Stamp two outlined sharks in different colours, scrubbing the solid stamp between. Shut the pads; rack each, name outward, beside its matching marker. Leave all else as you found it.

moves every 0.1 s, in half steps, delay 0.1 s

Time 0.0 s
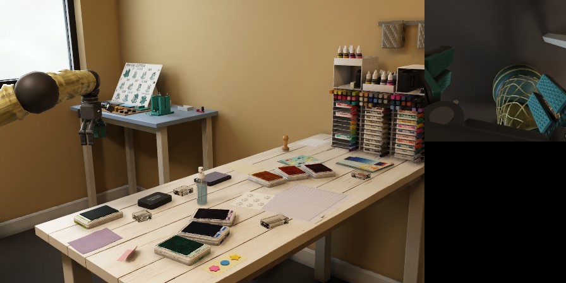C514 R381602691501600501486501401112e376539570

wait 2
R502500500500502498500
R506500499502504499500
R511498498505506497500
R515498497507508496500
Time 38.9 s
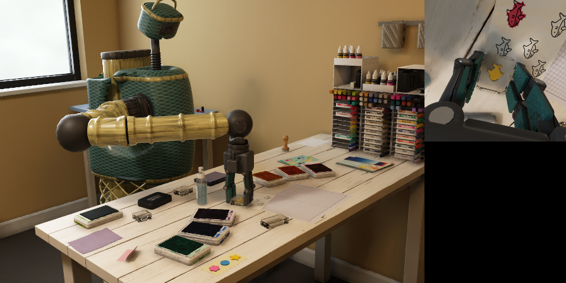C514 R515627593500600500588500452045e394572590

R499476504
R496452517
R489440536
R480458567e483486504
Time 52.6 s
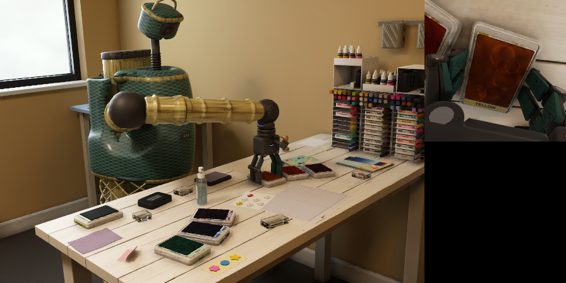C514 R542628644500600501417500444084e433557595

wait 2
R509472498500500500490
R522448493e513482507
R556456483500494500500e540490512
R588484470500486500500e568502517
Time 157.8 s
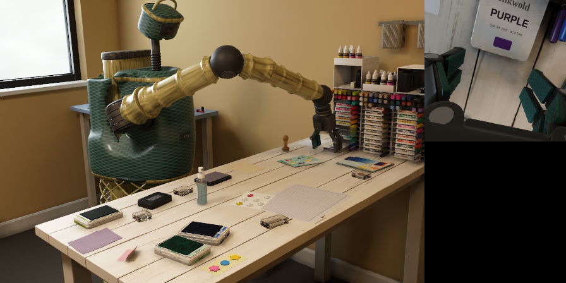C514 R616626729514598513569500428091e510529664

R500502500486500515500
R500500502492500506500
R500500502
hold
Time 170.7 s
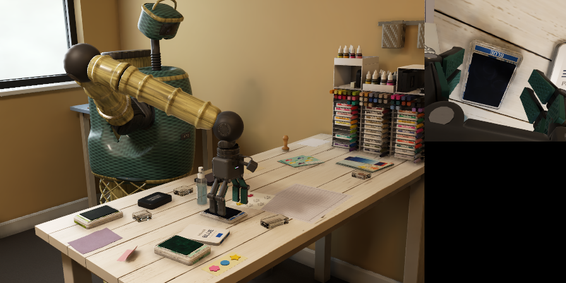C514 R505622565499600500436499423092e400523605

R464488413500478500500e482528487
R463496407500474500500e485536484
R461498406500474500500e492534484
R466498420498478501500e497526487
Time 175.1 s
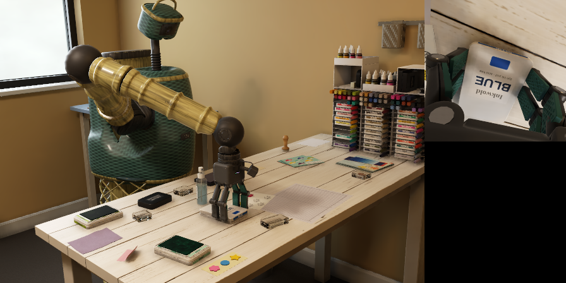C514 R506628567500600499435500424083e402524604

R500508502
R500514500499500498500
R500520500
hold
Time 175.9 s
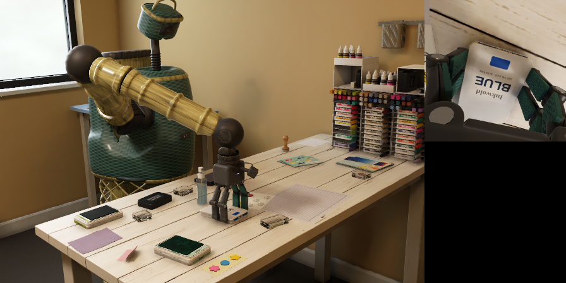C514 R506628568501600499435500424083e402524604

R500498500
R500474500e487494503
R500452502e486488507
R500452502e490486508
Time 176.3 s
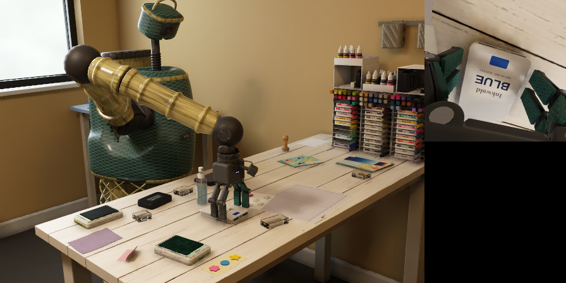C514 R506624567502600499435500424095e400522605

R502464500500494500500e493492504
R502482500500456502500e491510496
R500494502500416502500e486524488
R500500500500398500500
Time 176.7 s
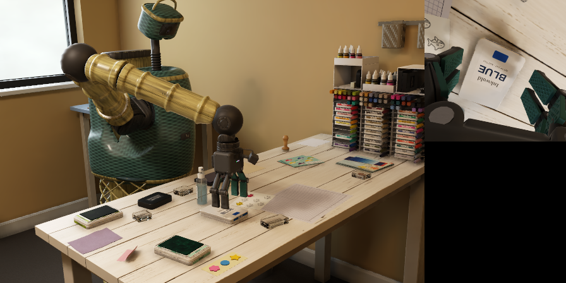C514 R506619568501600499462499408095e397524604

R502498500500394500500e483534484
R501498502498394500500
R500500502498394500500
R500500500500394502500e490528489
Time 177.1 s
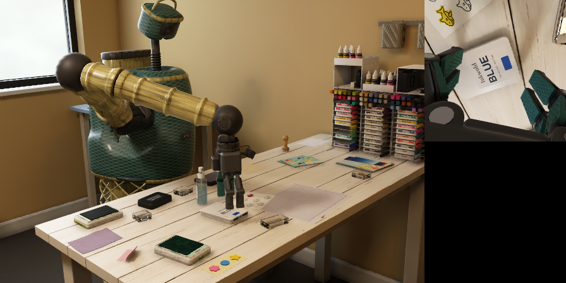C514 R506619568502600499529498404095e395529602

R502500500500396502500
R502500500500396500500
R500498502500394500500e490526489
R500498502498394500500
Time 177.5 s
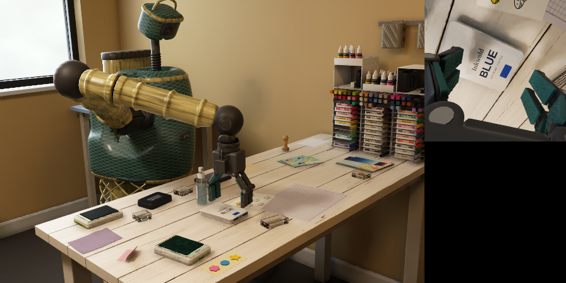C514 R506619567501600499588499453095e393534600

R500500500498396500500
R501500502500396500500e496520493
R501500502500394502500
R500500500501410502500
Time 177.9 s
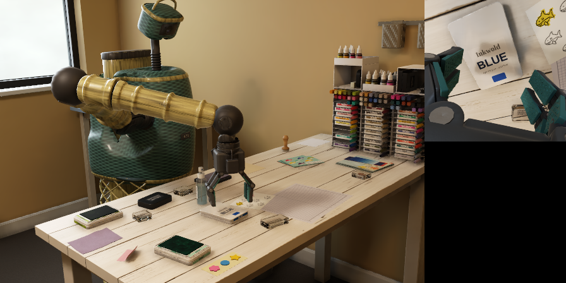C514 R506619568501600500595499530095e392539598

R502500500511448507500
R504502499517476514500e541506493
R504504499522486520500
R502506499525488523500
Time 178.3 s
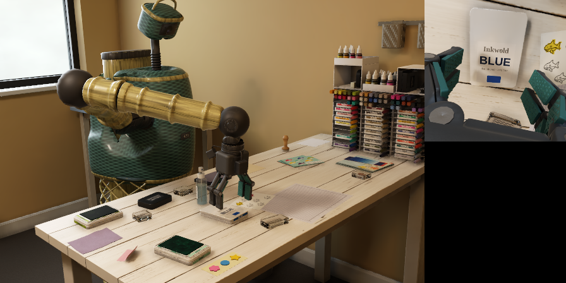C514 R507619567493599508579501562095e396540597

R504502499525488525500
R505502497525488525500
R505504497525486525500
R502506499525486525500
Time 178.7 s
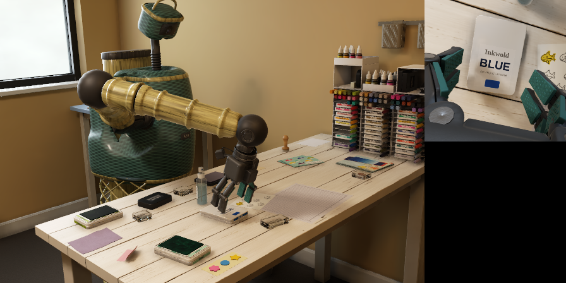C514 R507620566472592526571502570095e415542596

R502504499525488525500
R502508499522490520500
R502520500512492511500e538528497
R502526500505496505500e517524496
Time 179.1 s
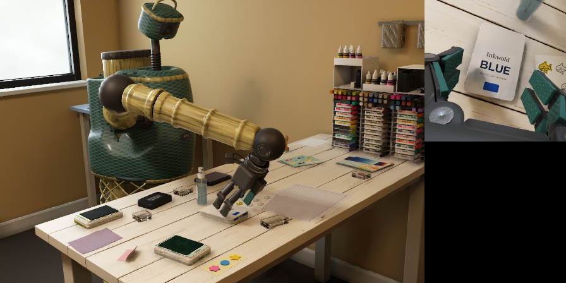C514 R508622566458583537566500575095e426545597

R500516500e507512498
Re502500500
hold
hold
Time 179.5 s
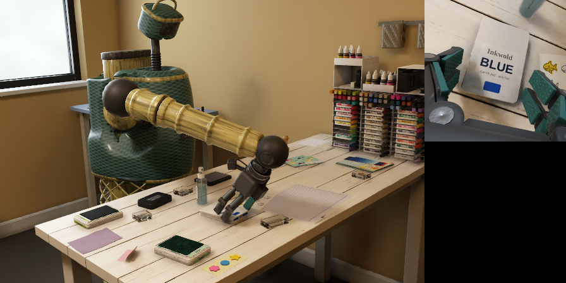C514 R508625566456582537565500576095e429548596

R500502502497500497500
R501504504495500497500
R501504504
R501504502
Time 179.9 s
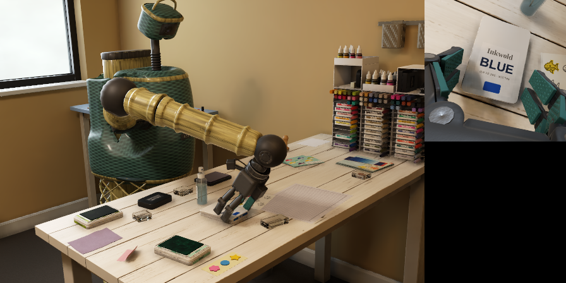C514 R508626566458584535565501576095e427548596

hold
R500500500500500500477
hold
hold
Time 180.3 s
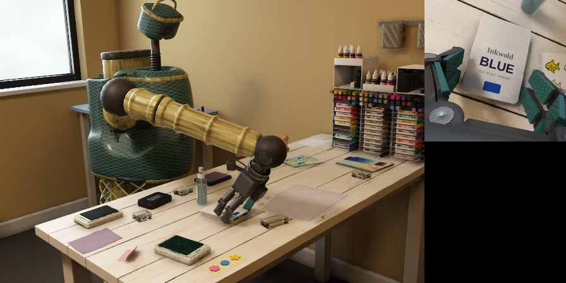C514 R508627566458583535565501576084e428548596

hold
R500494502
R501468504
R506444510498502500500
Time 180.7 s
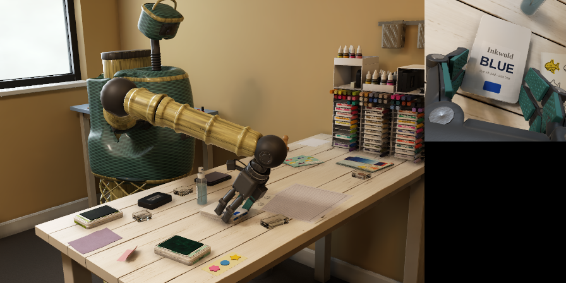C514 R508624566458583535565501576083e427547596

R521444532497512497500
R536460556494522499500
R549476576492528498500e496478507
R559484588493532496500e499482506
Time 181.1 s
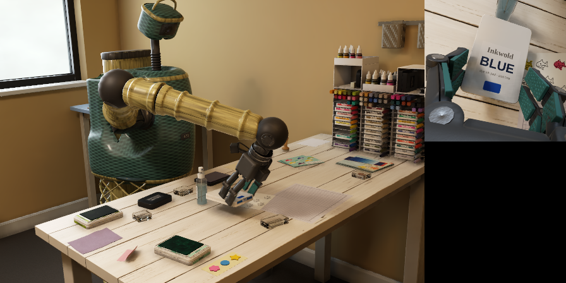C514 R515615577464586537575503566083e426540598

R560488593493534496500e502478509
R562488593491534496500e503474511
R562488593491534496500e507474512
R562488593491534496500e511472513
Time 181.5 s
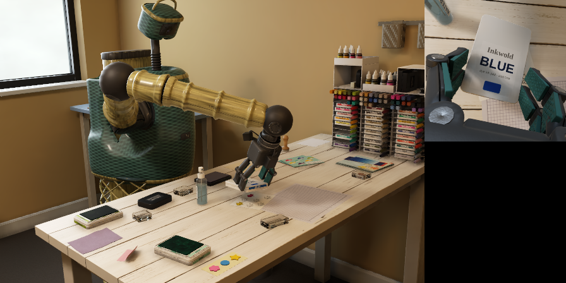C514 R528613597476589538589505546083e427535601

R564488594491534494500e513470515
R562490593491534494500e516468518
R562490593491536496500e522468520
R562492593491536496500
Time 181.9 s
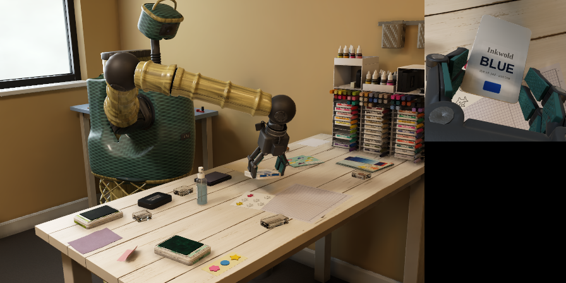C514 R539611614487592536597504525083e430530604

R562494593491534496500
R562494593491534496500
R564494594491534496500
R564496594491534494500
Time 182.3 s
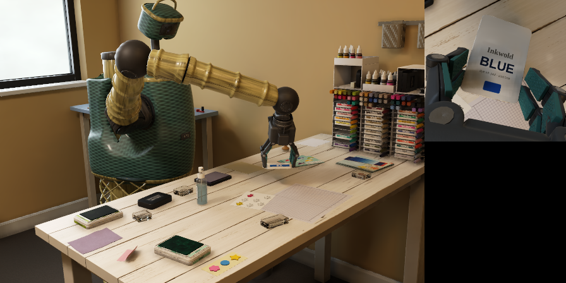C514 R552610634498595531600503499083e438521610

R560500593498530493500e545472534
R560500593505526495500e547486528
R562502593510524494500e551492527
R564502594510522494500e551492529
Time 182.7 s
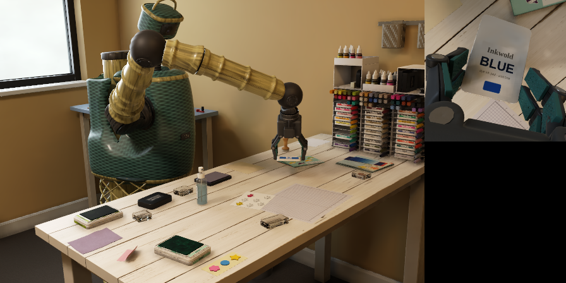C514 R565610654507595531598500478083e448514618

R563502596510522494500e553492529
R562504593510522494500e554494532
R562508593510524492500
R562508593510524492500
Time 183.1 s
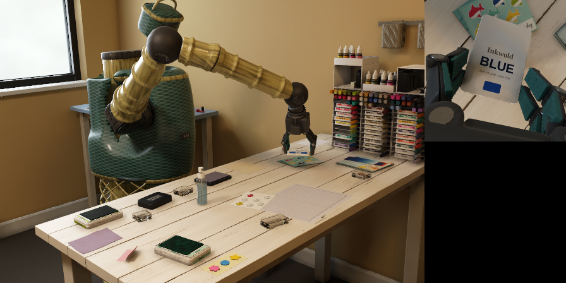C514 R580612677517592535592498460083e463512627

R562508593510522494500
R562510593510522494500
R564512594510524494500
R564510592510524492500
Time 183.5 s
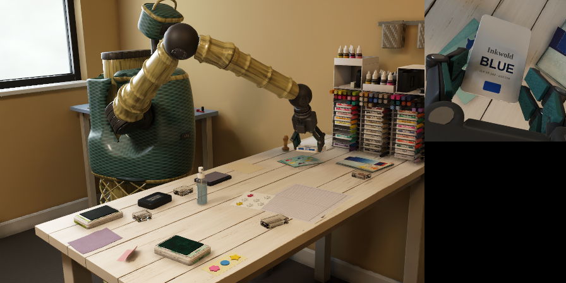C514 R592614697526589538584498445083e476510638

R562508591510522492500
R560510591510522494500
R560512591510522494500
R559514586508520492500
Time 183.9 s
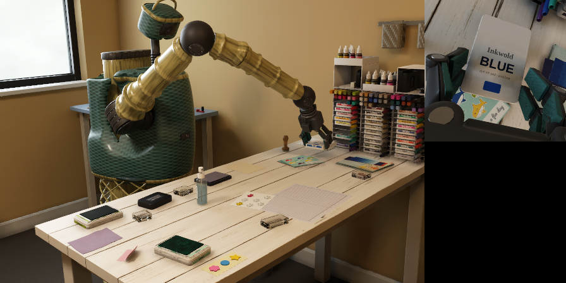C514 R605616717536585539573500432083e488508653

R555520571509514490500
R547528553511506488500
R540526537511500488500
R533520526509500490500
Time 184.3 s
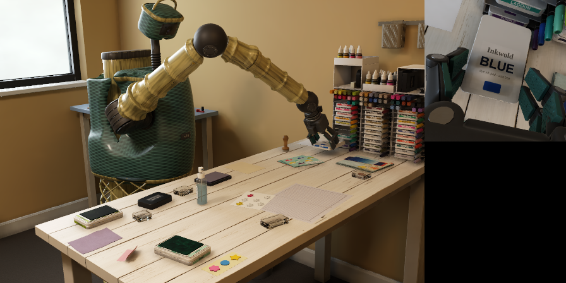C514 R616621729544579542569500428083e497514659

R519510517
hold
hold
hold
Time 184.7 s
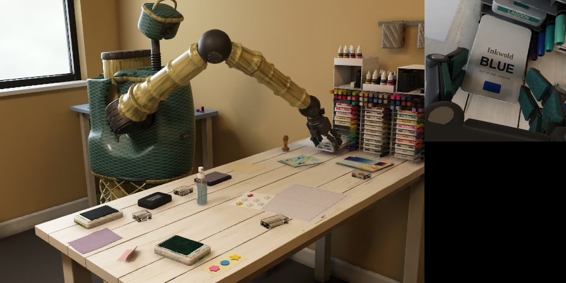C514 R618622731546577544569500428083e499516659

hold
hold
R500500500
hold
hold
R500500500
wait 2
R508500510502498499500
R518500519
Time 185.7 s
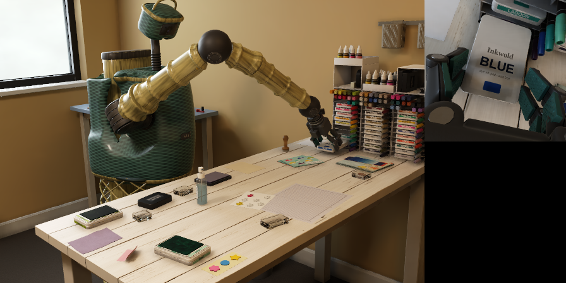C514 R618622731546577544569500428083e499516659

R518500519
R511500513
R505502505500500498500
R502504500
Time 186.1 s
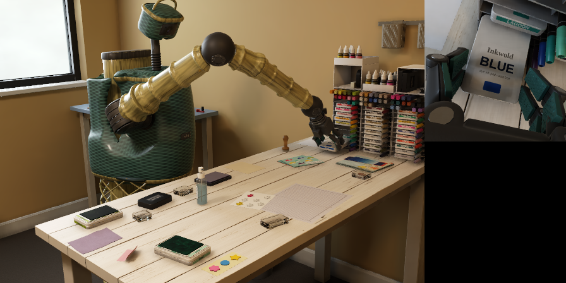C514 R621623735546577545570500428083e502519661

R503498503497500503500
R505490505492500508500
R506490508489500510500
R506494508492500506500
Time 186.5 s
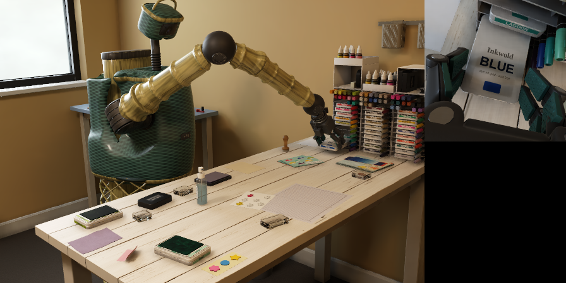C514 R622622735543580542570500429083e503517664

hold
hold
R500500500
hold
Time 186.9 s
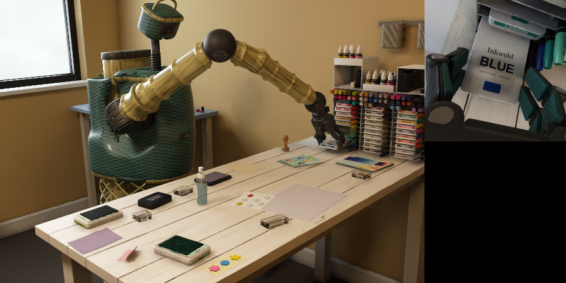C514 R623621736542581541570500428083e504516667

R501500502
R508498508500500502500
R515498516
R518498519498500501500
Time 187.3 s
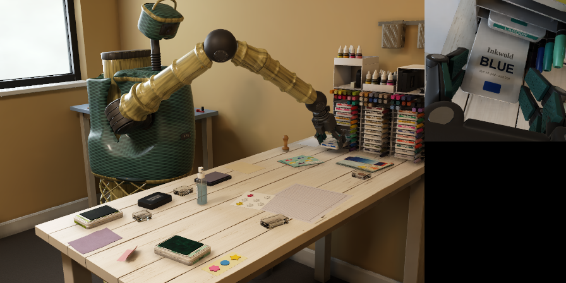C514 R624621738541582541570500429083e505516669

R517498516498500501510
R510498511498500501507
hold
hold
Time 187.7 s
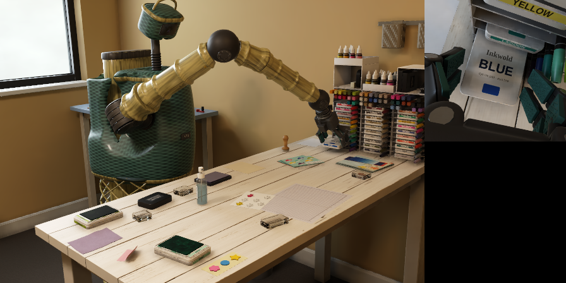C514 R627621740540583539570500428091e507516673

R495500497
R480500481
R460500461
R450500451497500505500
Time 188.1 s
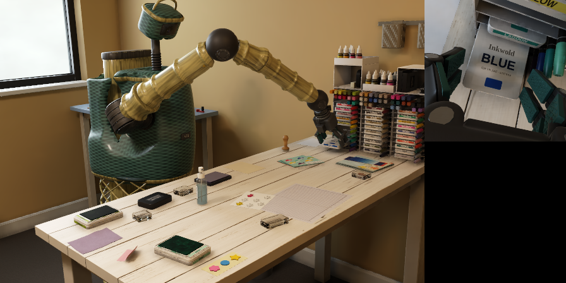C514 R624621737541583539570500428091e506515672

R454506454491500512500e475476486
R470512472483500519500
R485514486478500521500
R495512495481500520500
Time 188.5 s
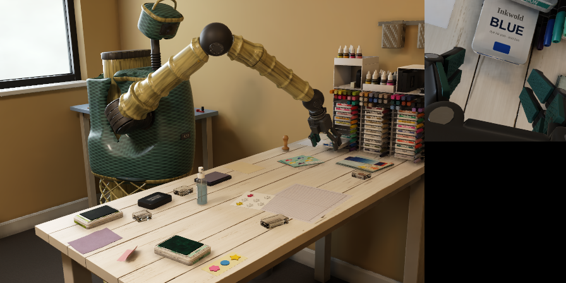C514 R615623729531590530570500428091e502509673

R500508498486500515500
R500502498492500508500
hold
R500500502
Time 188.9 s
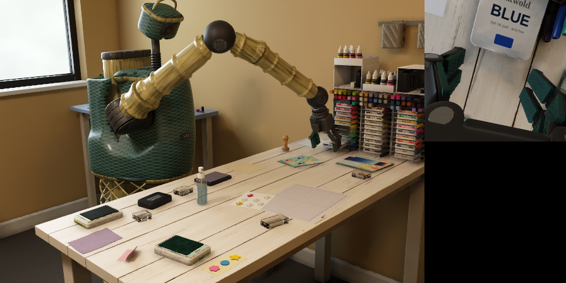C514 R615624728525594524570500428091e504509678

R500502500500500500460
R500500500500500500460
R500498500500500500460
hold
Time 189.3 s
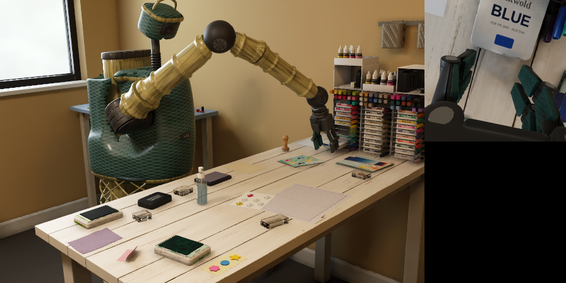C514 R615624728525594524570500428048e504508679

R500500500
hold
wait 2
R508500510
R518500519
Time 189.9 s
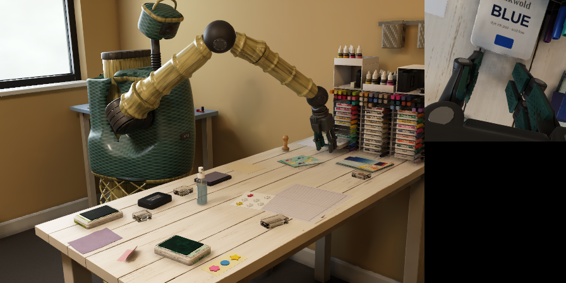C514 R615624728525594524570500428046e504508679

R523498522498500500500
R523494522
R525496525503500497500
R527498525505500495500
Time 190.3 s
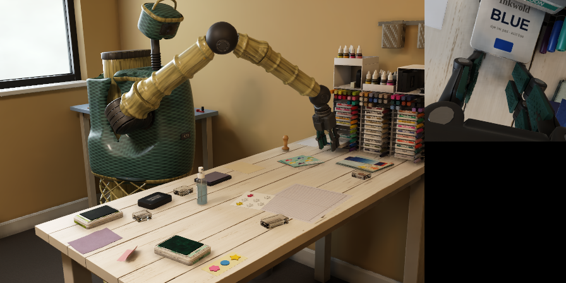C514 R619623732525594523570499428046e507510683

R533502526509500490500
R538502530512500486500
R535504527511500488500
R528504521509500490500
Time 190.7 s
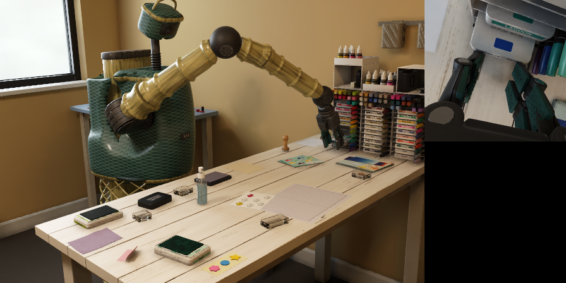C514 R627623739531590530570500428046e511516682

R522502518506500493500
R517500514
hold
R503500503
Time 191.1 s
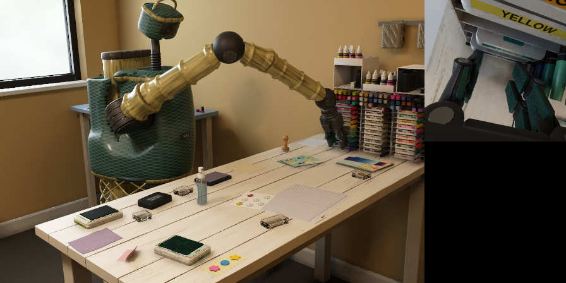C514 R631624742534588533570500428046e513519683

hold
hold
R478488480
R455476458
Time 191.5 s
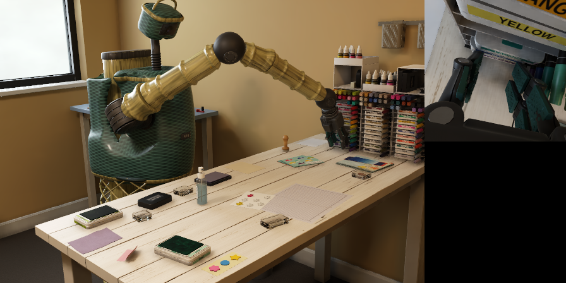C514 R631624742534588533570500428046e513519683

R436468435
R429470427500502500540
R431480421501508504540
R434488416500514508540
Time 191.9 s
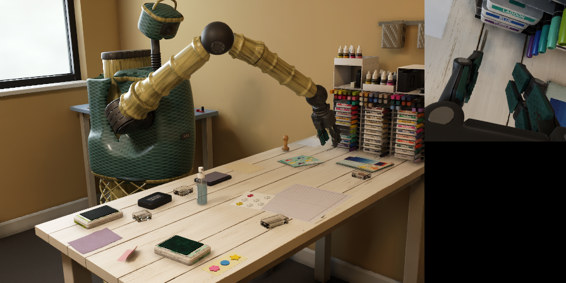C514 R616618726536588532568500427063e499507670

R435496410500516508530
R436500408500516508500
R436500406500518508500
R437500404498518510500e445474464
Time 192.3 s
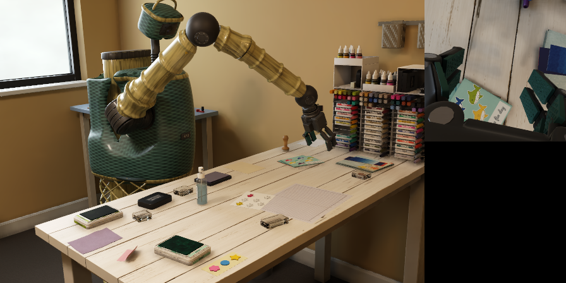C514 R604617709535589529559503420092e489502663

R436500406498518510500e445478464
R436500406500518508500e444478468
R436500406500518508500e443476472
R436500408498516508500e447480473
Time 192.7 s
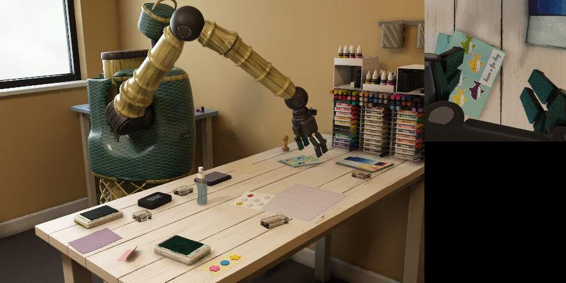C514 R591617689534591524548505412093e477496655

R438500407498518508500
R436500406500518508500
R436498408500518508500
R436500406498518510500
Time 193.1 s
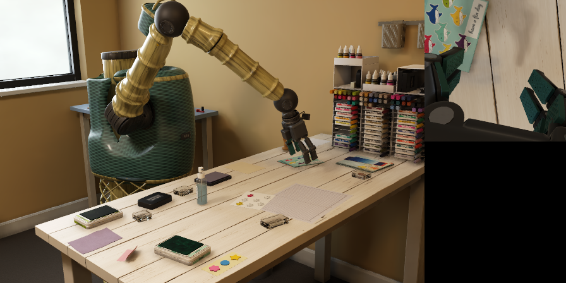C514 R578617669532593520536508407092e465492648

R436500406498518510500
R438500409498516508500
R436500408498516508500
R436500406498518508500
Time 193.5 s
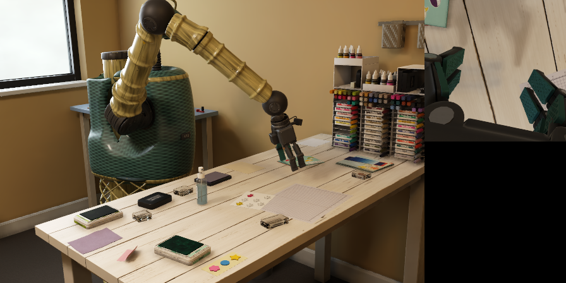C514 R564617649529594515523509403092e453490643

R438500407500518508500
R438500407500518508500
R436498406498518508500
R436498408498518508500
